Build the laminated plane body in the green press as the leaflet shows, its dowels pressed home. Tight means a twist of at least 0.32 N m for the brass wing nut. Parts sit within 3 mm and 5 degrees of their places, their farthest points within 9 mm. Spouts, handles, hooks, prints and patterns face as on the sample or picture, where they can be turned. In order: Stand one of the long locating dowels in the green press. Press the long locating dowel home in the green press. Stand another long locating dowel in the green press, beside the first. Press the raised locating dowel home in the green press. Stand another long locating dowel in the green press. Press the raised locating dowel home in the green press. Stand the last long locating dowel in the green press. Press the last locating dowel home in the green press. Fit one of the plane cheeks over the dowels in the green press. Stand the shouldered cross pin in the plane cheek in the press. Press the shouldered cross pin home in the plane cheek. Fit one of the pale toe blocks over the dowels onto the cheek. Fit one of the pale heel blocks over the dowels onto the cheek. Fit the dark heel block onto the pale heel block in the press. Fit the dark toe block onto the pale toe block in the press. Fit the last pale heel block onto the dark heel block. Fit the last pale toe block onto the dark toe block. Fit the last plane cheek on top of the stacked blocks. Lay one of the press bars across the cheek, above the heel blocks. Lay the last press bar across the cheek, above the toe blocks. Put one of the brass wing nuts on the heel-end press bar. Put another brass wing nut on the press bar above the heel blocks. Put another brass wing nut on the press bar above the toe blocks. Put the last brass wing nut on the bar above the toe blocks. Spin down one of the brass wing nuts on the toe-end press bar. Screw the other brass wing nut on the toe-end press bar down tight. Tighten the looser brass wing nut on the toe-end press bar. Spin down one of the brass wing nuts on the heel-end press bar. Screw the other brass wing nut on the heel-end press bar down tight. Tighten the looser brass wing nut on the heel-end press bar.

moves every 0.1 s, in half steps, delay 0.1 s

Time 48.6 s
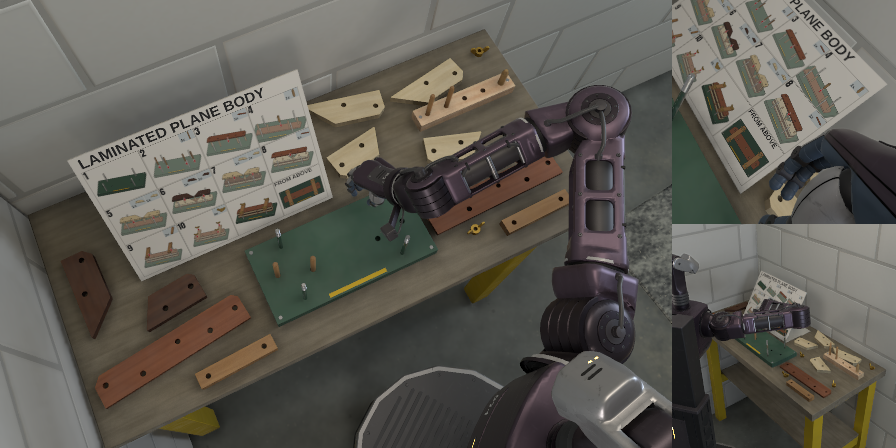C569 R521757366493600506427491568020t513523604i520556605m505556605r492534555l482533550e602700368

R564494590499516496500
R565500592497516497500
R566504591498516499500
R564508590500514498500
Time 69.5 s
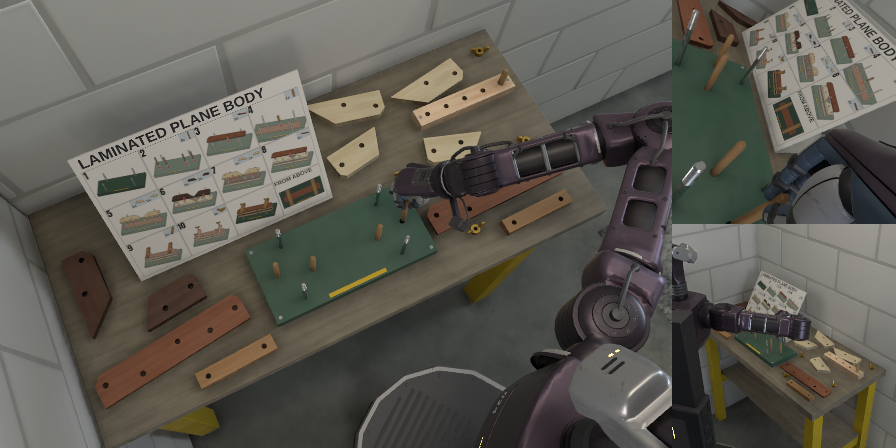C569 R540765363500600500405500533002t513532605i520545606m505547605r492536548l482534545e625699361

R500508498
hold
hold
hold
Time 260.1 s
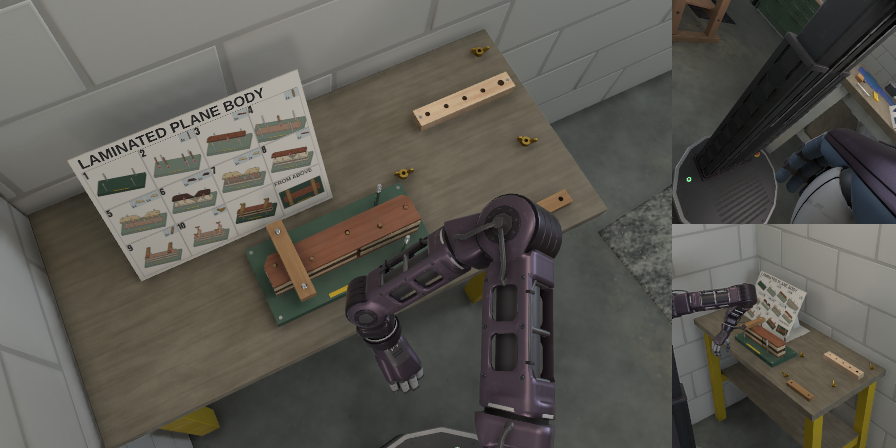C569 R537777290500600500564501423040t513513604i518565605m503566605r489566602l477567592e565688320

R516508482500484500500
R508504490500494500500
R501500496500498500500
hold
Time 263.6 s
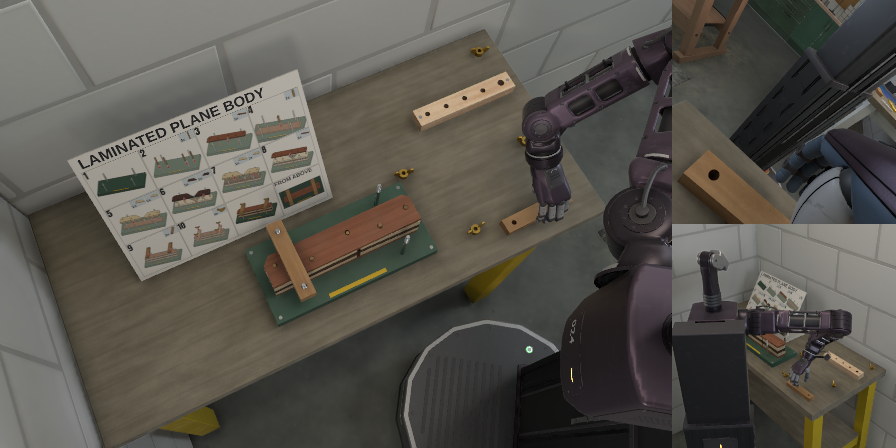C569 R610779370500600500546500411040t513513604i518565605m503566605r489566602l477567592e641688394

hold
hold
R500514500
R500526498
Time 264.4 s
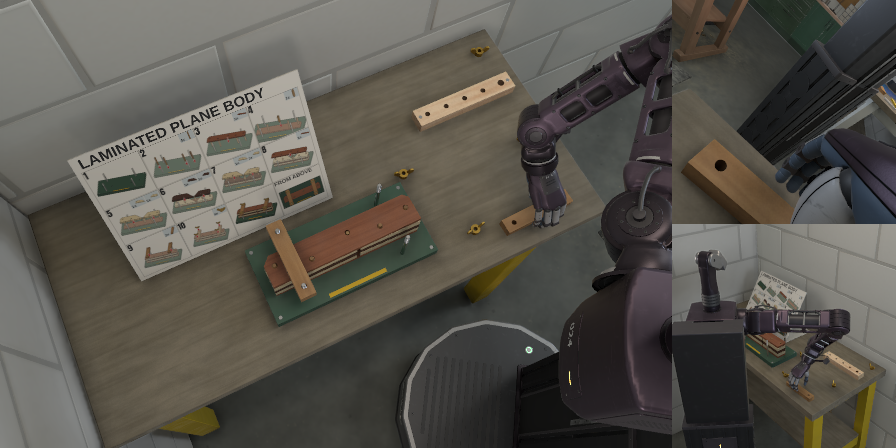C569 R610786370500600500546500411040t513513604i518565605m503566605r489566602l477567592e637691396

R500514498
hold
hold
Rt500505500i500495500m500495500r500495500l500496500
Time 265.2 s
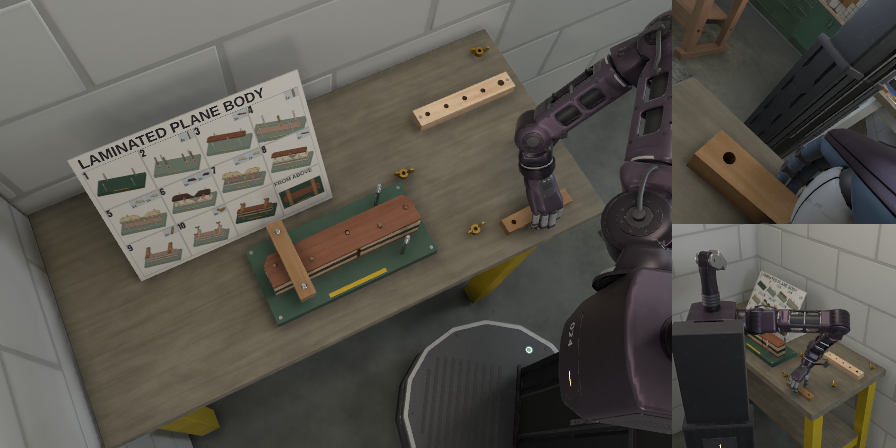C569 R610789370500600500546500411031t513517604i518561605m503561605r489561602l477563592e634692397

Rt500503500i500496500m500495500r500494500l500496500
Rt500499500i500496500m500499500r500499500l500495500
Rt500509498i500497499m500498499r501498499l500495500
Rt501520495i500493498m501496498r501497499
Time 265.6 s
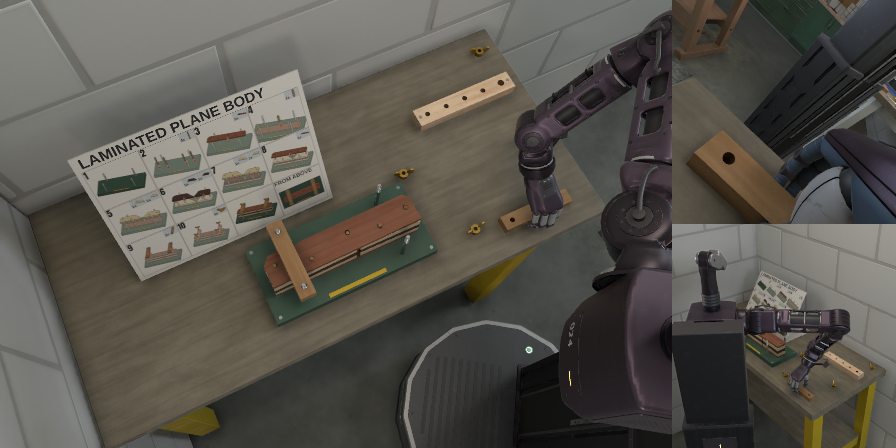C569 R610789370500600500546500411028t513516604i518557605m503557606r489557603l477558592e634692397

Rt502528491i500489496m501493497r501496499
hold
Ri499486496m500491497l500498500
Rr500495499
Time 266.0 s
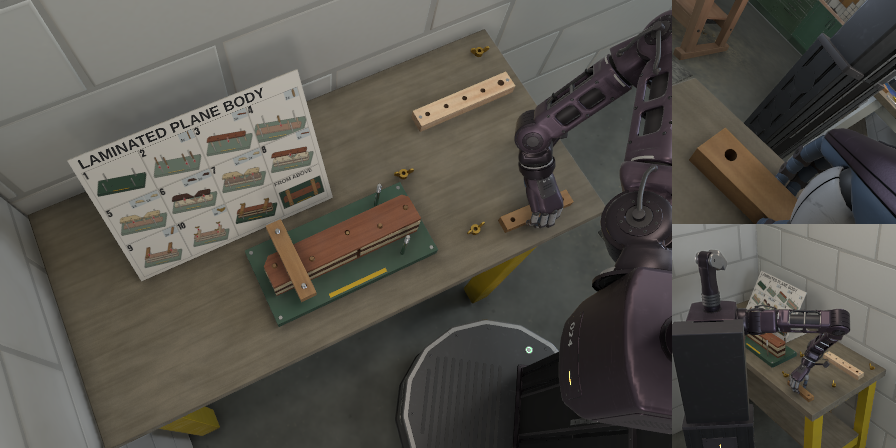C569 R610789370500600500546500411025t514520604i518558605m504557605r490557602l477555592e634692397

hold
hold
R495478497500502500500
R491460496500504500500
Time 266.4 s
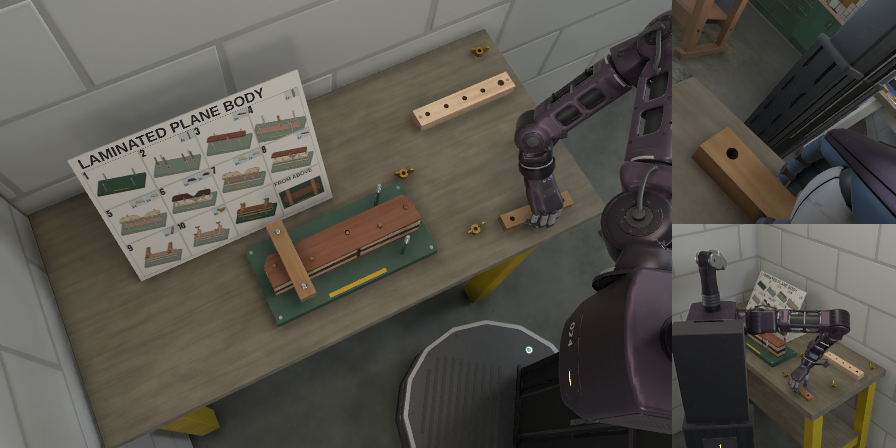C569 R610789370500600500546500411025t514520604i517558605m503557605r489556602l477553592e634692397

R472456494500516500500
R451464491500528500500
R436468490500538500500t499525491
R432470489500540500500
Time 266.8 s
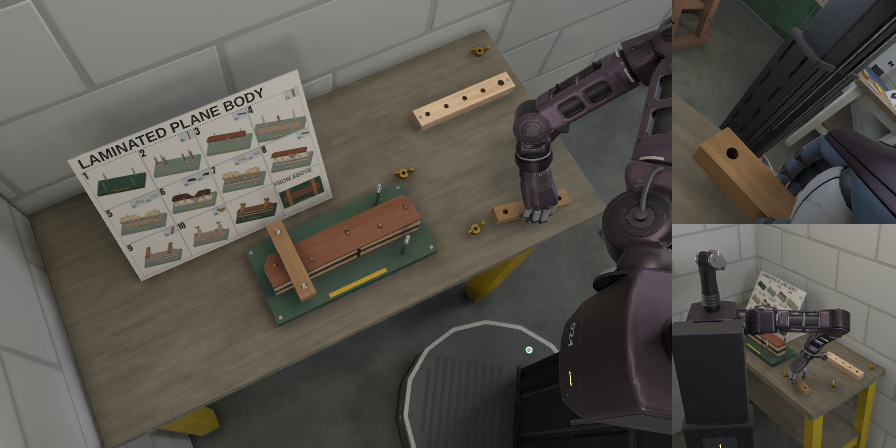C569 R603781369500600500534500406025t514520604i517558605m503557605r489556602l477553592e638690396

R434472489500540500500
R434472489500540500500
R434470489500540500500e500510502
R434470489500540500500
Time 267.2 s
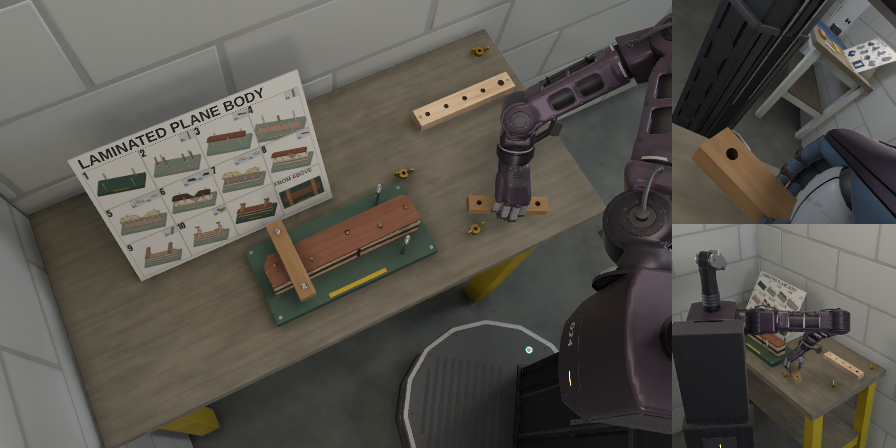C569 R589775367500600500505500400025t514520604i517558605m503557605r489556602l477553592e637691396

R433472487500540502500
R431472487500540502500
R434472489500540500500
R434470489500540500500t498525491
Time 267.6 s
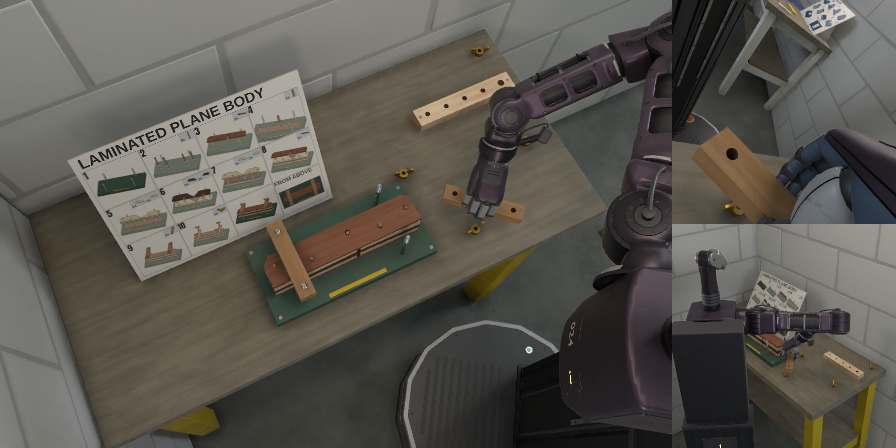C569 R576769365500600500477500403025t514520604i517558605m503557605r489556602l477553592e635692397

R434470489500540500500
R433470487500540502500
R433472487500540502500
R433472487500540500500
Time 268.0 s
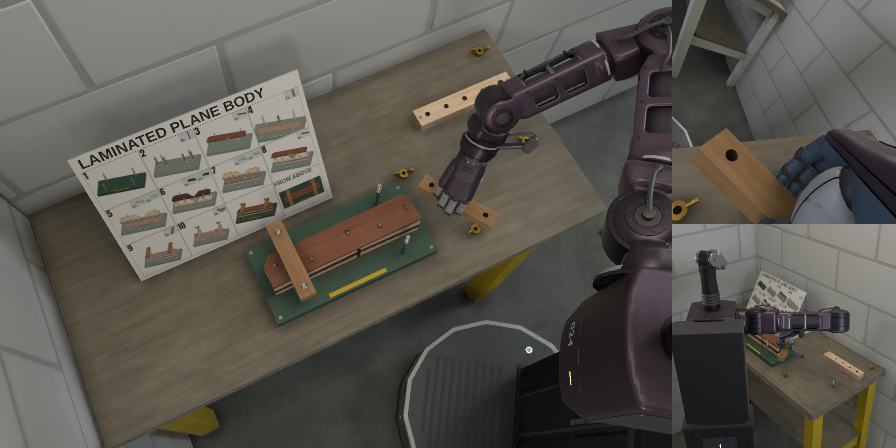C569 R562763363500600500451500413025t513520604i517558605m503557605r489556603l477553592e631693398

R434472489498540500500
R434472489500542500500
R434474489500540500500
R433476487500540500500
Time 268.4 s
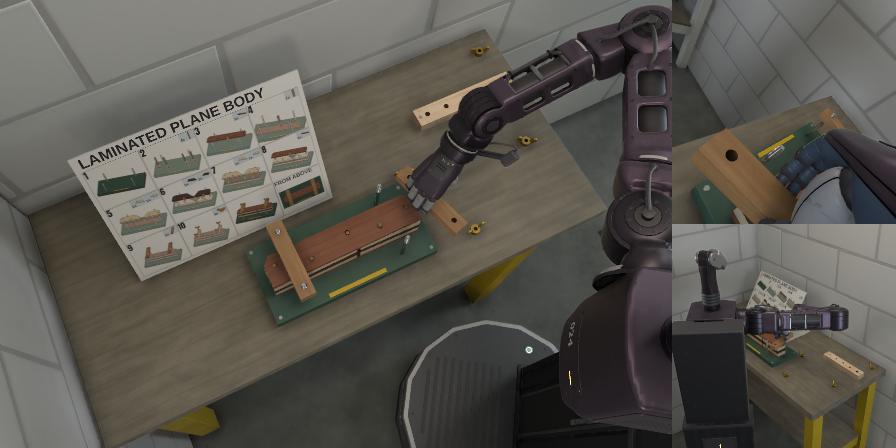C569 R549757361500600500428500430025t513520604i517558605m503557605r489556603l477553592e624694400

R436484488500540500500
R440492489500538502500
R455504492500528502500
R471512492500518500500
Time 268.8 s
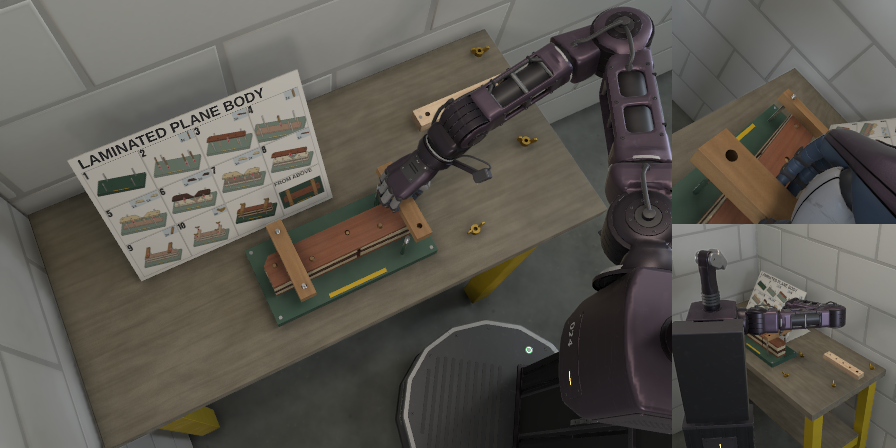C569 R536755359500600500413500451025t513520604i517558605m503557605r489556603l477553592e615696401

R488510494500508500500
R497504497
hold
hold
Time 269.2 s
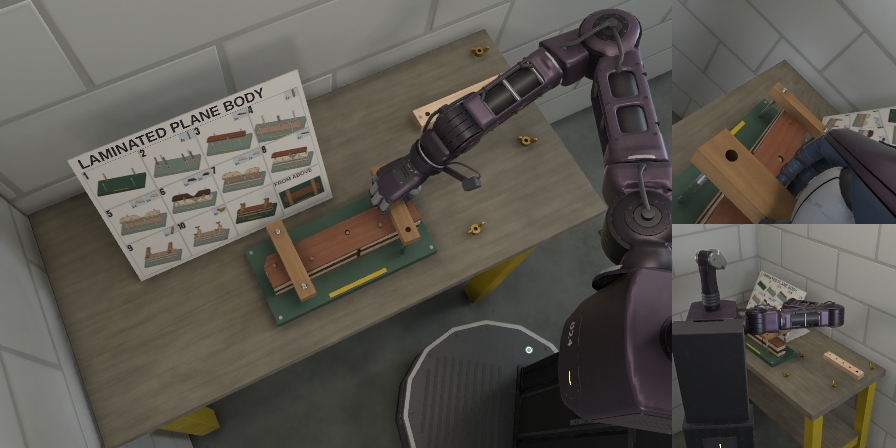C569 R534756359500600500410500456025t513520604i517558605m503557605r489556603l477553592e611698401

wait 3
R501504496500496500500
R501508494500492498500
R500510492501490498500
R498510492
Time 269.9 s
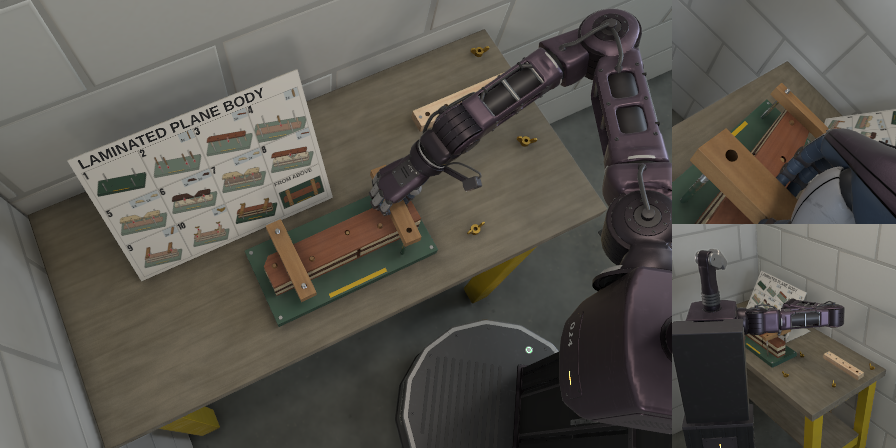C569 R534758358500600500412500453025t513520604i517558605m503557605r489556603l477553592e610698401

R499510496502496500500
R500512498500498500500
R501512498
R501512498
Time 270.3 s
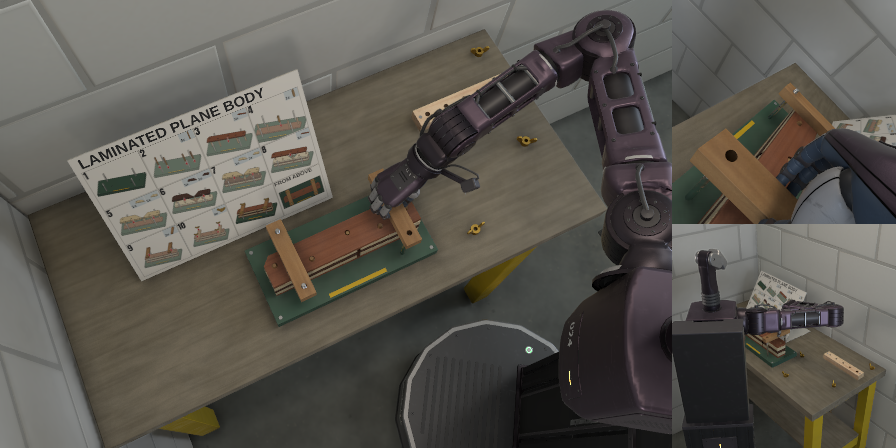C569 R534760358501600501413501450025t513520604i517558605m503557605r489556603l477553592e609699401

R500510498
R500510498
R499512496
R501512496
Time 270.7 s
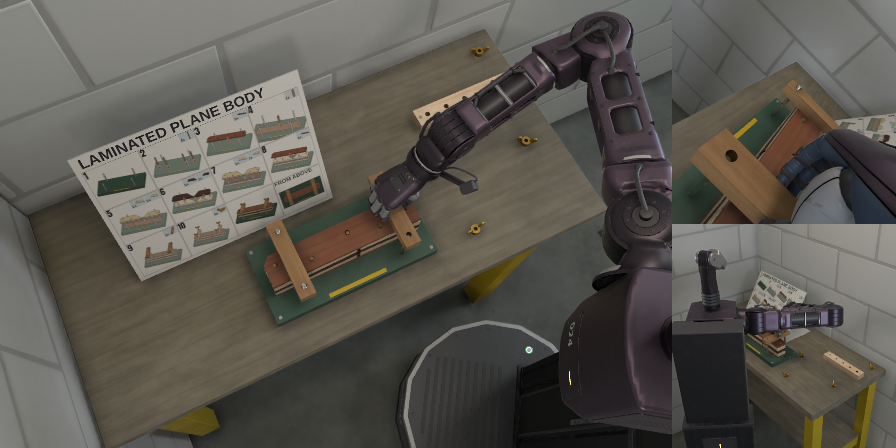C569 R534762358501600501413501450025t513520604i517558605m503557605r489556603l477553592e609699401

R501512498
R500512498
R500512498
R500510498
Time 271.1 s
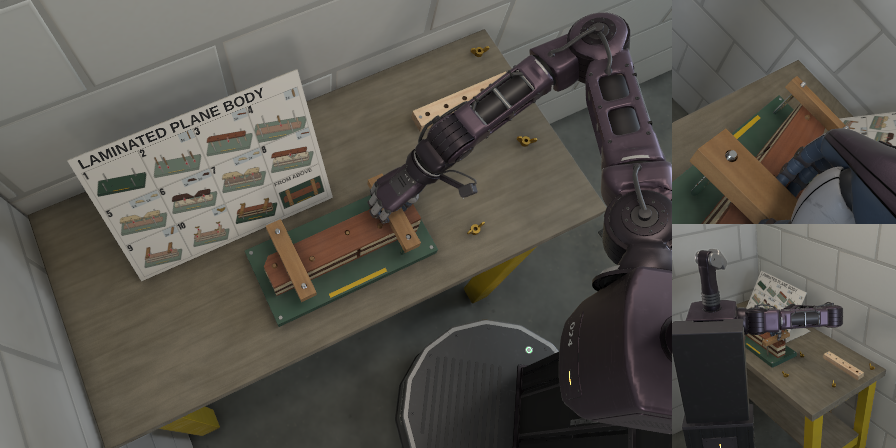C569 R534765358501600501413501450025t513520604i517558605m503557605r489556603l477553592e608700401

hold
hold
R500500498
hold
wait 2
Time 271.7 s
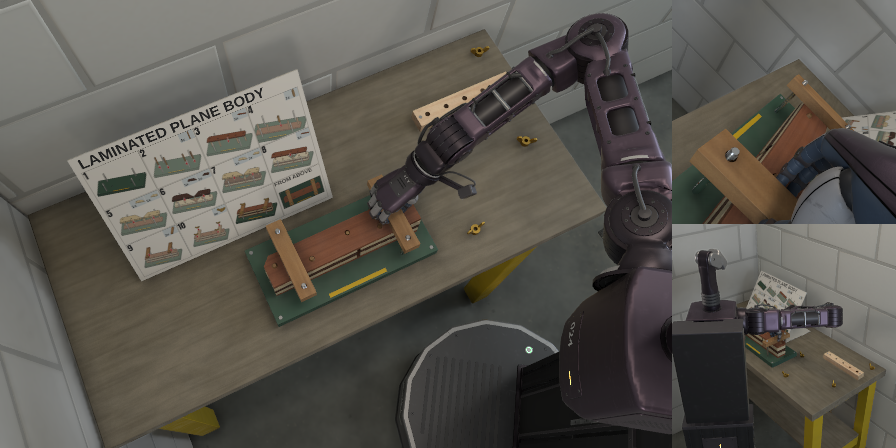C569 R534766358501600501413501451025t513520604i518557605m503557605r489556602l477553592e608700401

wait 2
Rt499525492i501486496m501492498r500495498
hold
Rt499524492i500487496m500493498
Rt499512497i499494499m500497499r500498500
Rt500500499i499500500m499500500r500500501
Rt500498500i499503500m500503500r500503500l500503500
Rt500496500i500504500m500504500r500504500l500505500
Rt500494500i500507500m500507499r500510499l500511500
Rt500495500r501507500l500511500
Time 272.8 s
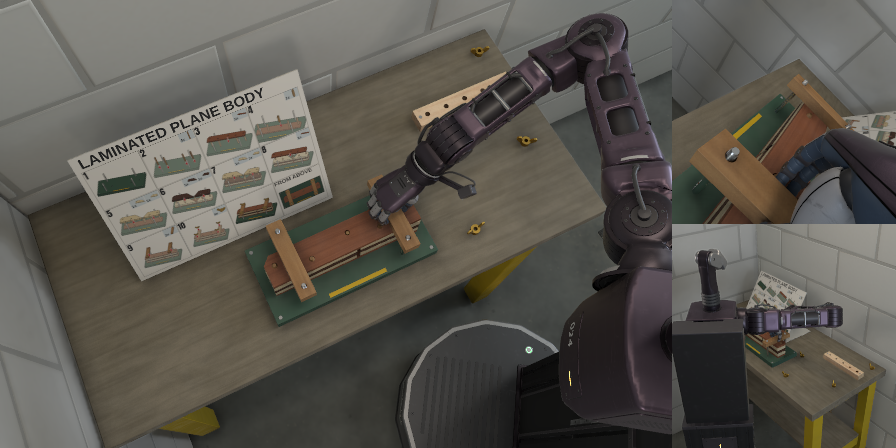C569 R534766358501600501413501451030t513517604i517560605m503559606r489559603l477556592e608700401

Rt500498500i500503500
hold
R500488498
R499472496
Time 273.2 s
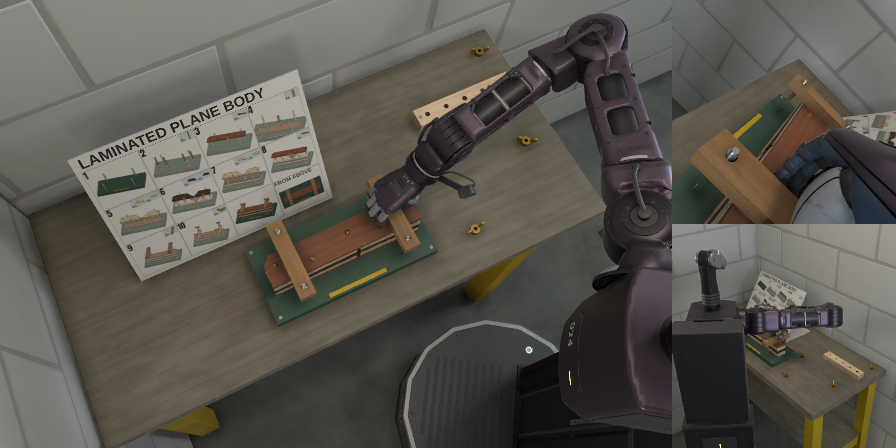C569 R534766358501600501413501450039t513513604i517565605m503565605r490566603l477566592e608700401

R501462496
R501462496
R500472498
hold
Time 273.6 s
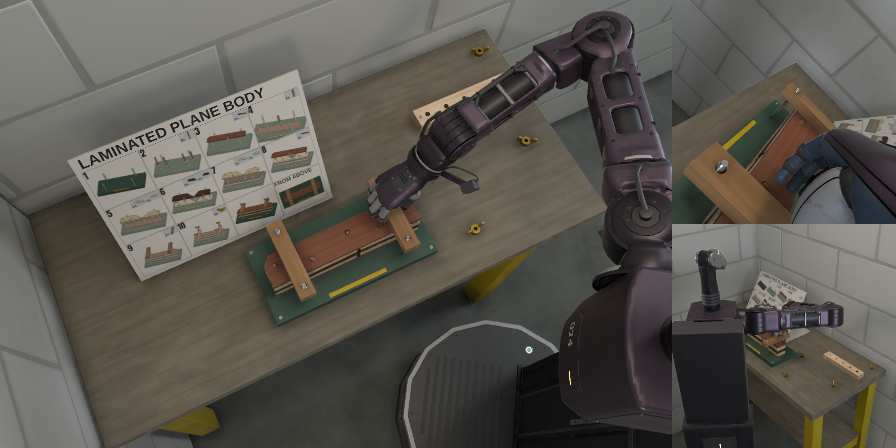C569 R534759358501600501413501450039t513513604i517565605m503565605r490566603l477567592e609699401

R500496498
hold
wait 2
Rt500497501i500504501m501495498r500498499
Rt500490501i498512501m501483489r500486494l501494499
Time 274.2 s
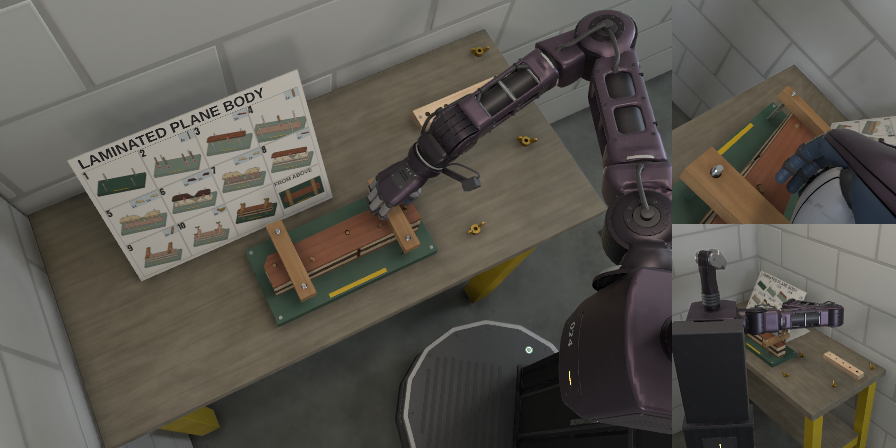C569 R534758358501600501413501450039t513513604i517565605m503565605r490566603l477567592e610698401

Rt500482501i496520500m502473473r501474480l504477491
Rt500480499i496519498m502478465r502472464l506466473
Rt500485498i497512497m501488472r501481463l504473461
Rm501497483r500494475l502488470
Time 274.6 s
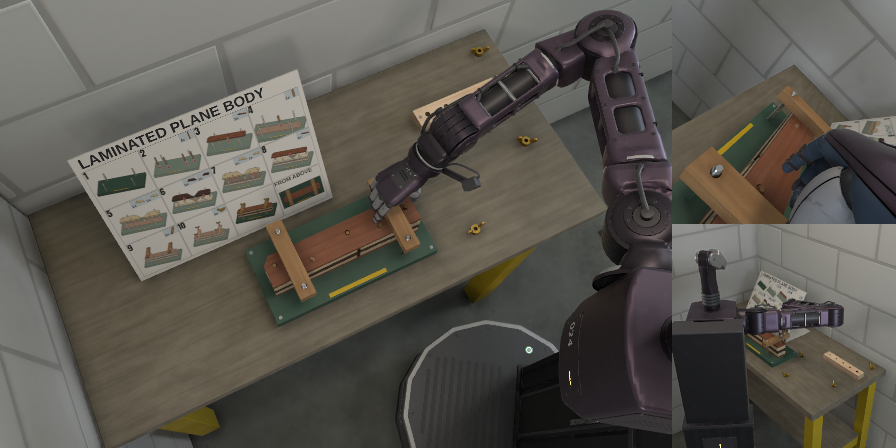C569 R534758358501600501413501450052t513497605i514584606m504539580r491540583l480544583e610698401

R500500498r501499490l500499485
Ri500503499m500500496
R500500500t500501500i500499500r501500496l500501496e506510501
R502498508500510500500t500508502i500492502m500500498
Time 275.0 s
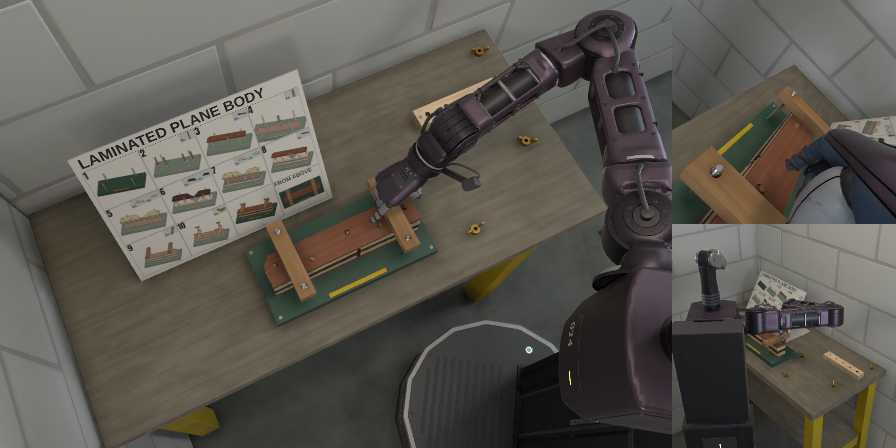C569 R534758358501600501413501450059t513490603i513586605m505537563r492534559l482532553e610698401

R506496517500520500500t500505501i500495500m500500499
R508496527500530500500t500508501m500499500
R509498531500534500500t500512500i500495498m500500501
R510496533500538500500t500511500
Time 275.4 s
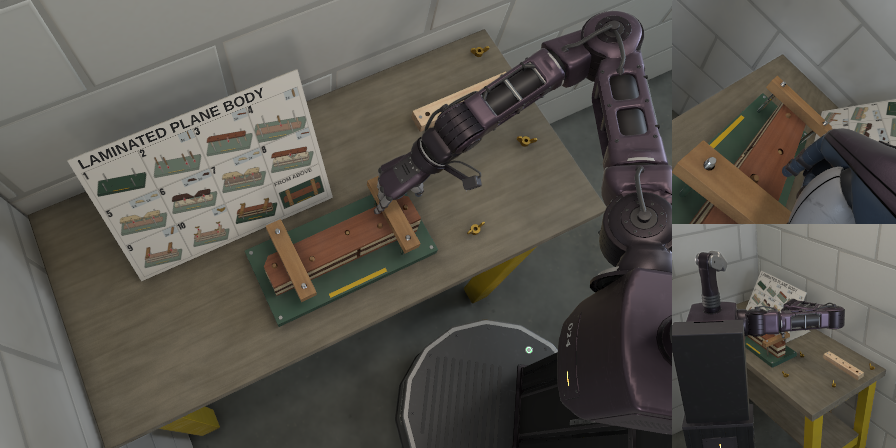C569 R535757362501600500407501464047t513497605i513578607m505536562r492534555l482533550e614698401

R510496533500538500500t500510499
R510498535500538500500t500510500i500493499
R508502535500538500500t500510500i500488500
R508506533502538500500t500502500i500495500
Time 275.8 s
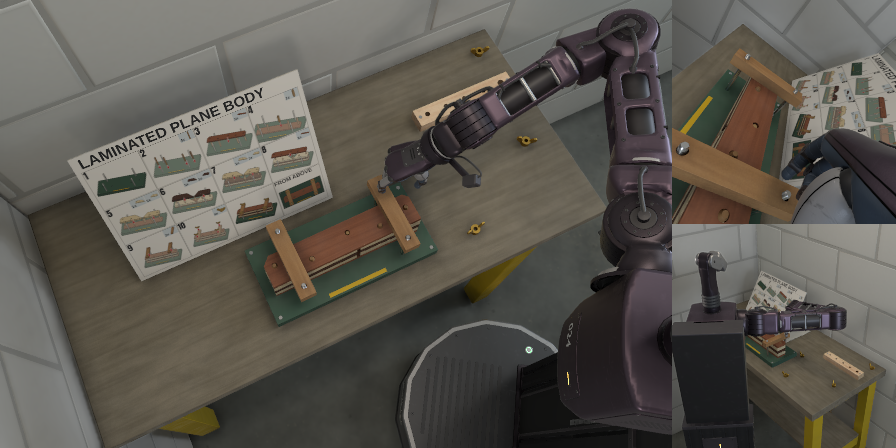C569 R537757369501600500401501487033t513509604i513572605m505537563r492534555l482533550e618697401

R510512533502538500500t501510499i501488499m500500498r500500498l500500499
R510522533500536500500t500502500i500497500m500500499r499500500l501500500
R510532535500536500500t500503500
R508540535500538500500t500506499i500494499
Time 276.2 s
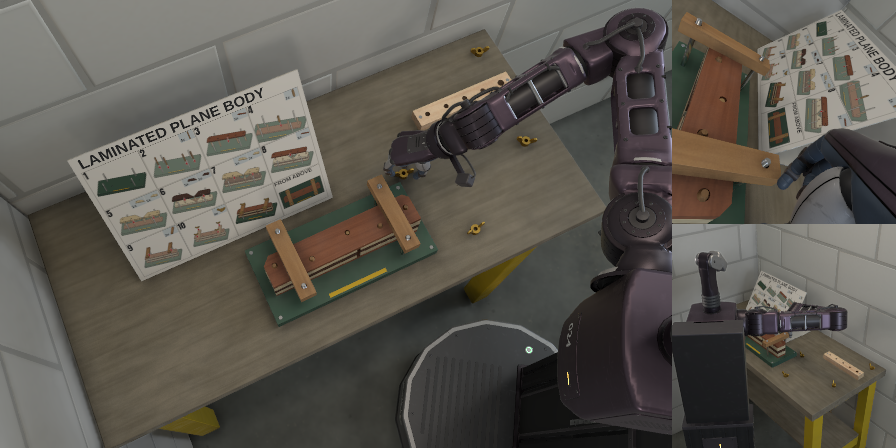C569 R539760377501600499401501517018t513518604i513560605m505537561r492534555l482533549e620697400

R508546533500538500500t499500500i499501500m500500501r500500501
R508552533502538500500
R510552533502536500500
R510550533500536502500
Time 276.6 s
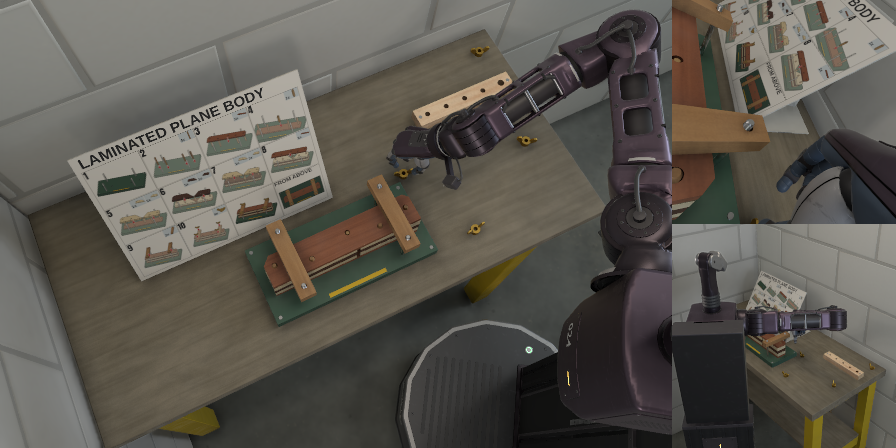C569 R540769383501600499408501540017t513519604i513560605m505537562r491534556l482533550e619698401

R509544529500534502500t500499500
R505534521502526500500
R504524516502518500500
R501512506
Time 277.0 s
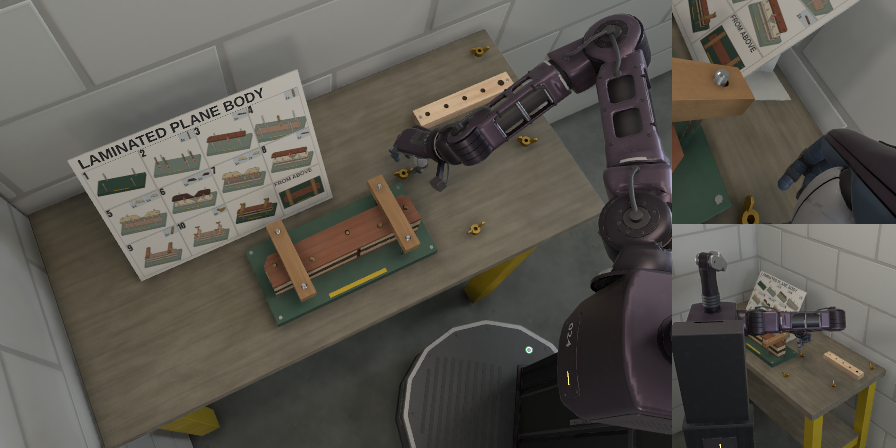C569 R542779390500600500420500560019t512517604i512561605m505537562r491534556l483533550e615701401

hold
R500498498500500500500
hold
R500500498
R500510498
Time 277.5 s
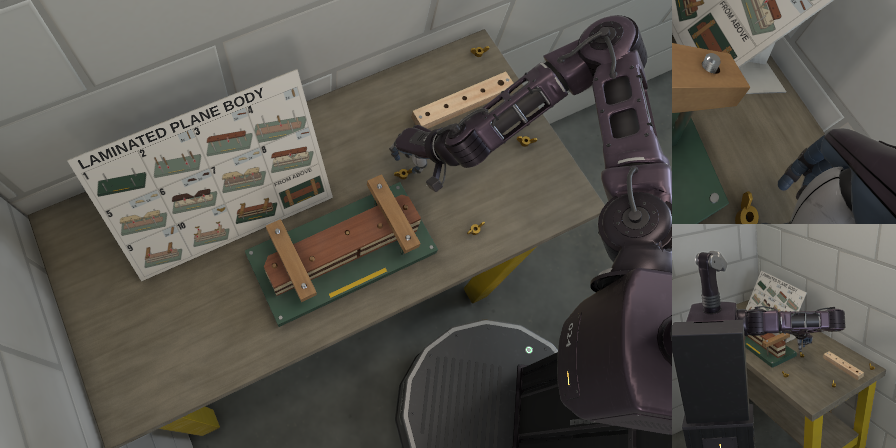C569 R542779391500600500422500562019t512517604i512561605m505537562r491534556l483533550e614701401

R501526498500498500500
R500536498
R500538498500498500500
R500536498
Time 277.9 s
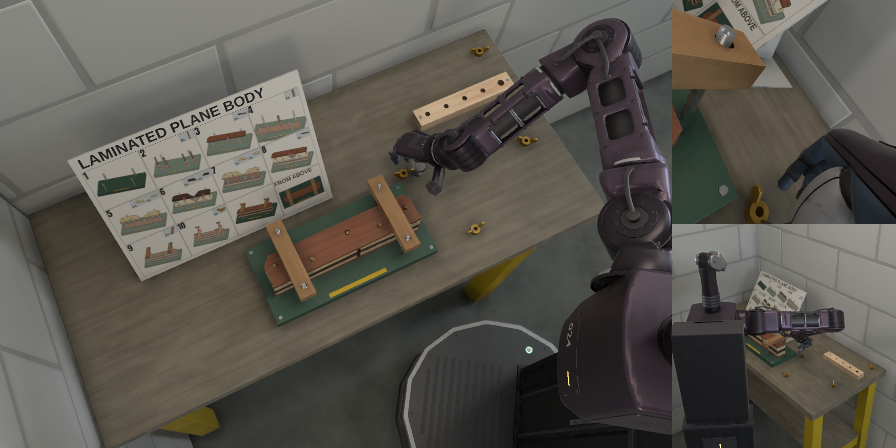C569 R542785391500600500421500562019t512517604i512561605m505537562r491534556l483533550e613703401

R501532498
R501520498
R500508498
hold
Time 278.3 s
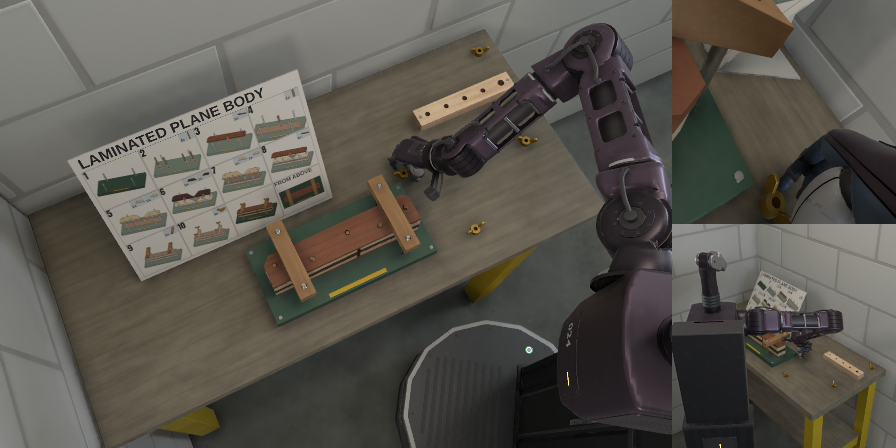C569 R543791391500600500421500561019t512517604i512561605m505537562r491534556l483533550e610706401

Rt500501500i500499500
Rt500505500i500495500
hold
Rt500505500
Rt500504500i500495500
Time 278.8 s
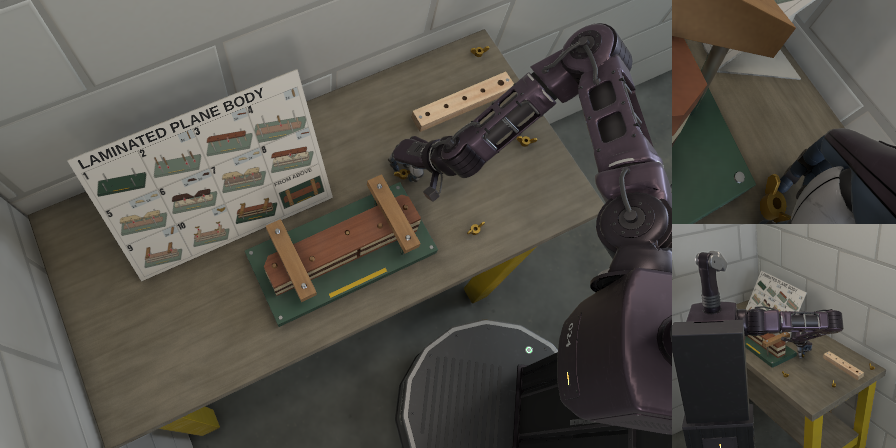C569 R542791391500600500421500561014t512520604i513558605m505537562r491534556l483533550e610706401

Rt500504500
Rt500504500i500495500
Rt500504500i500495500
Rt500501500i500498500
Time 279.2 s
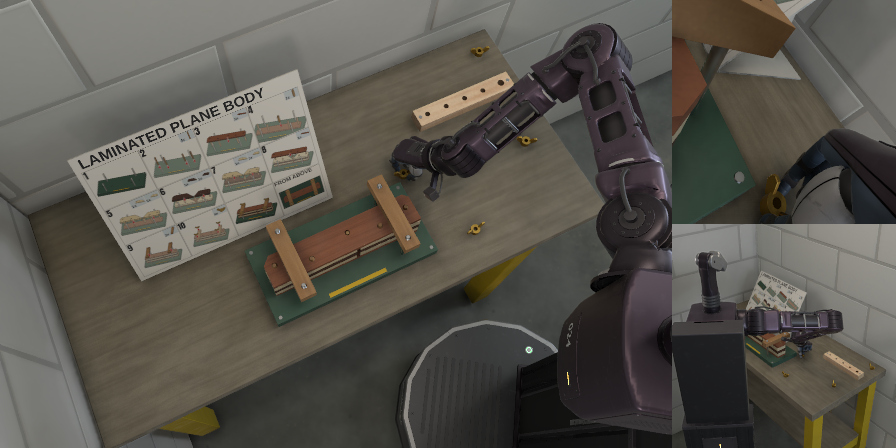C569 R542790391500600500421500561008t512524604i513554605m505537562r491534556l483533550e610706401

Rt501507498i501493498m500500499r500500499l500500499
Rt501512496i502488495m500500497r500500497l500500498
Rt502515495i503486495
Rt502516495i503486495m500500497l501500498
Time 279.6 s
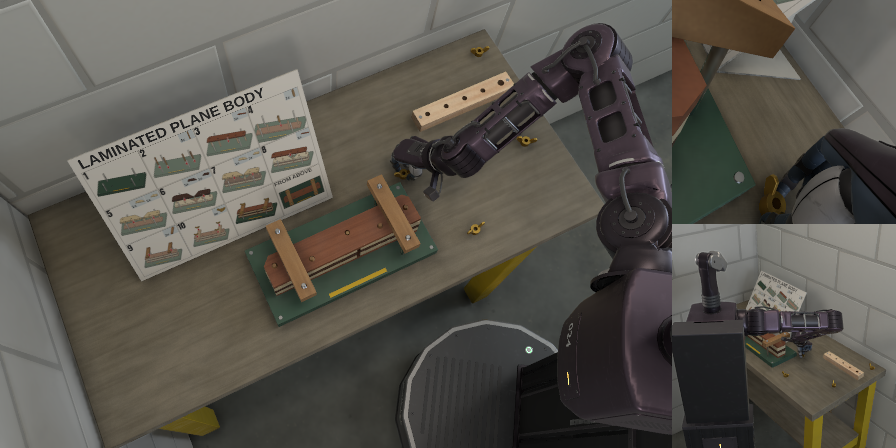C569 R543790391500600500421500561006t513525604i513552605m505537561r492534555l482533549e610706401

Rm500500497r500500498l501500498
Rt501510497i500490497r500500498
Rt501506498i499494498m500500497r500500498l500500498
Rr500500498l500500498
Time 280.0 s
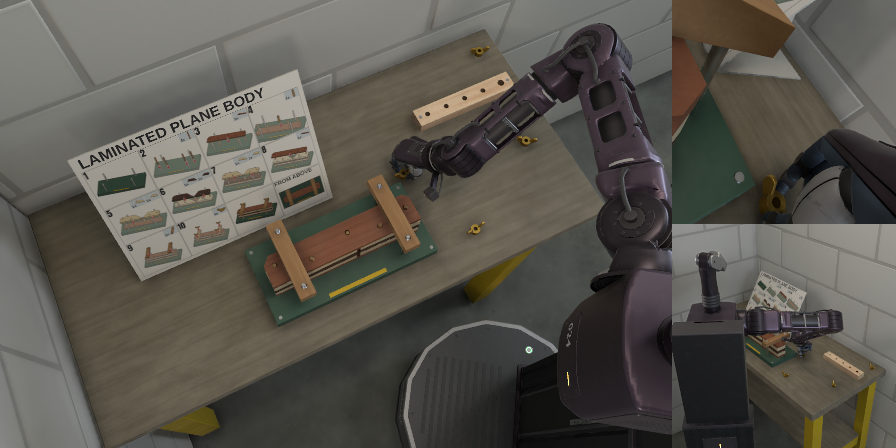C569 R543791391500600500421500561006t512526604i514552605m505537558r492533552l483533547e610706401

Rt502506498m500500498
R500496498t502507499r500501498l500501499
R500478498
R497456497
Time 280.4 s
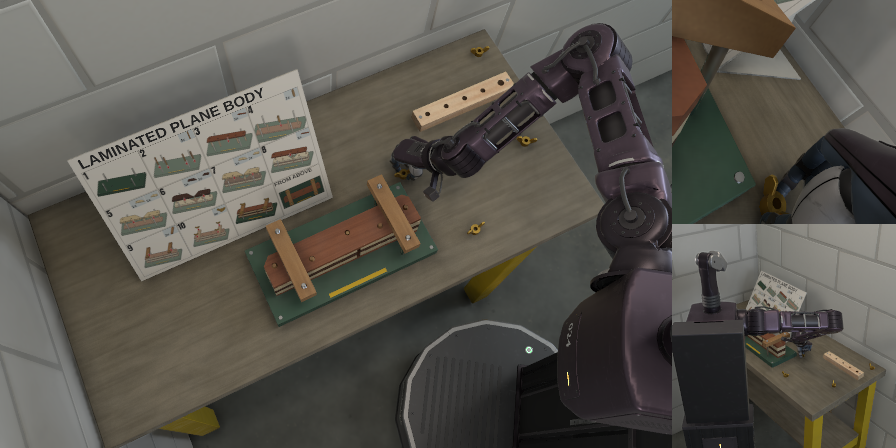C569 R542790391500600500421500561007t513525604i513552605m505537555r492533550l482533545e610706401

R485432489
R475416481
R465404475500498498500
R460400470
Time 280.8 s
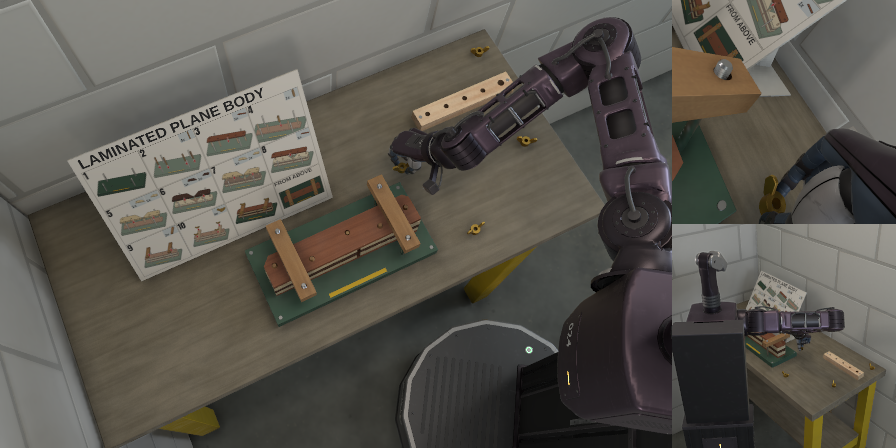C569 R540778389500600500421500561007t513525605i513552605m505537555r492534549l482534545e613702401

R451408464500498500500t501509497i501492498m500501499r500501499l500501499
R441424456500498500500t501511497i501491498
R426450447500498500500t502512496i502489497m500501498e417504495
R412474440500496500500t501512496i502487496r500501499l500500499e398512487
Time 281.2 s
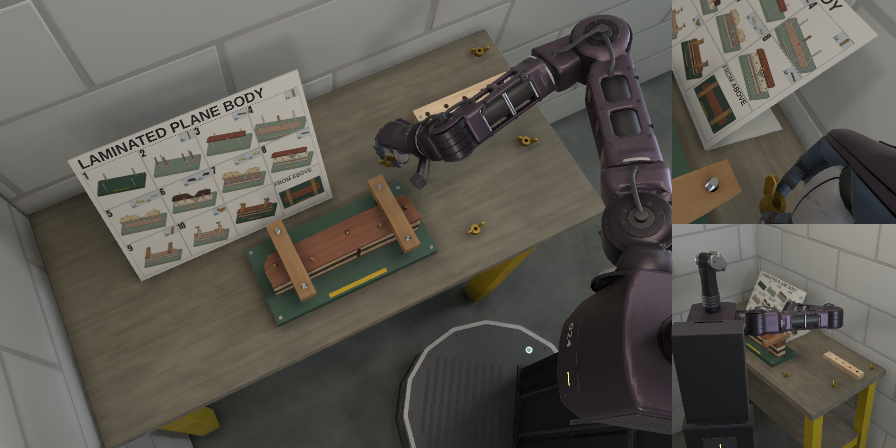C569 R530760382500600500420500560006t513526604i513552605m505538555r492535548l482535544e607701401

R405488436t502514496i503486495e390516478
R406498434500498500500t501514495i502485494e390510470
R406498434500498502500t501510497i501489496r499501499e390492462
R408500433500496502500t501508498i501492498e393476453
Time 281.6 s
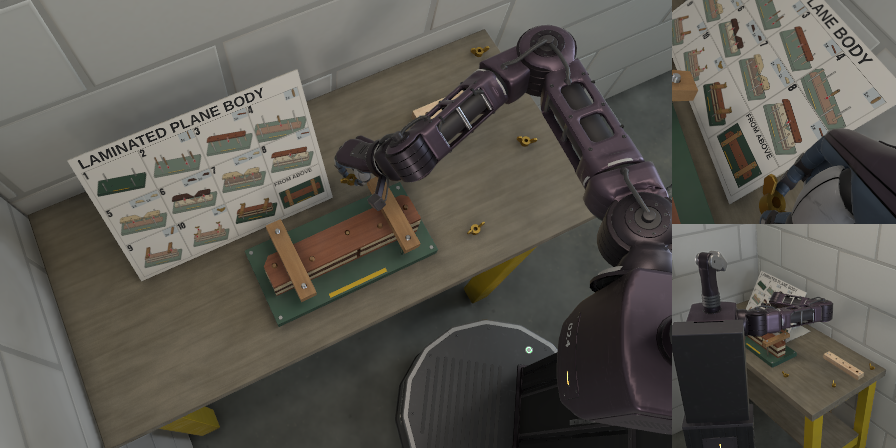C569 R512756370501600499419501559006t513526604i514552605m505538553r492536548l482535543e585704397

R408498433t501510497i501491497e397464448
R409498435500496500500t502512496i502489496e401458439
R414498440t502513496i502487495
R426498447500498502500t502515495i503486495
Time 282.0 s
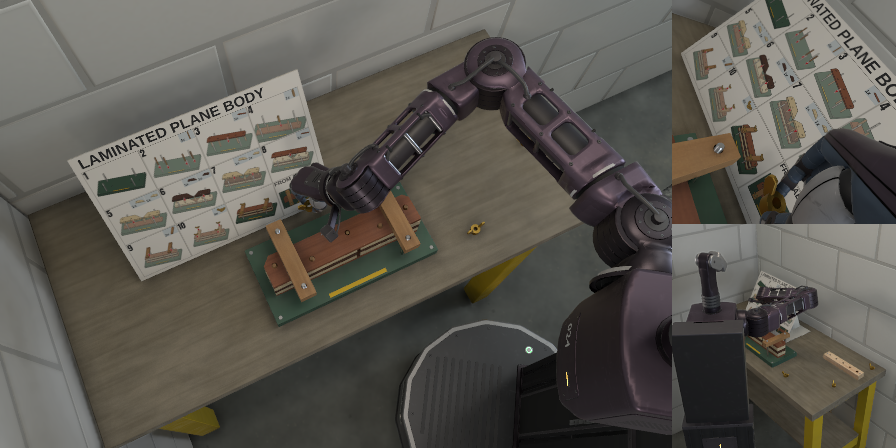C569 R493757357501600500418501557006t513526604i513552605m505538553r491536547l481535543e563697386

R452508462i502486495e454500459
R475512479e473500473
R490508492t501512496i501488496
Rt501508498i501493498
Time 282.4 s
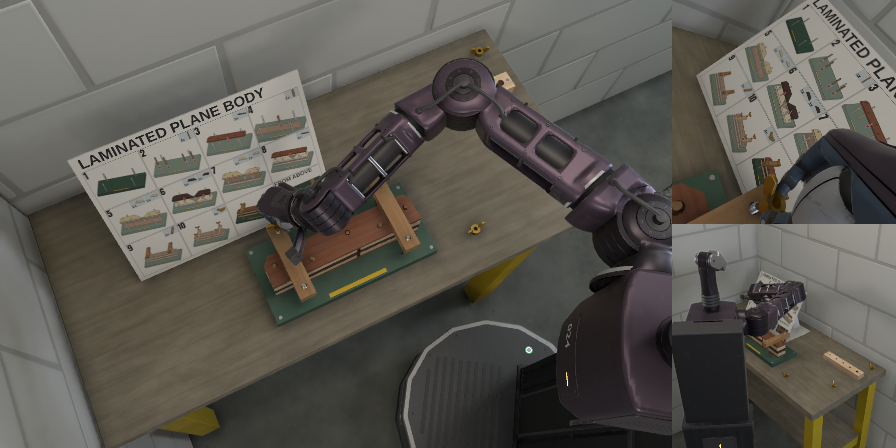C569 R481758349500600500417500556006t513526604i513552605m505538553r491536547l481535543e553696377

Rt501506499i501494499
Rm500499501r500499501l501500501
Ri501493498
hold
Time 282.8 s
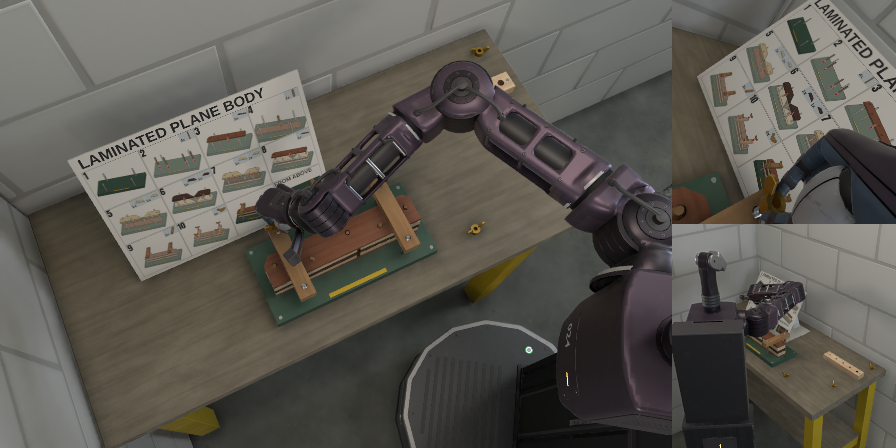C569 R480758349500600500417500556007t513526604i513552606m505538553r491536547l482535543e553697376

R503498497
R505498497
hold
hold
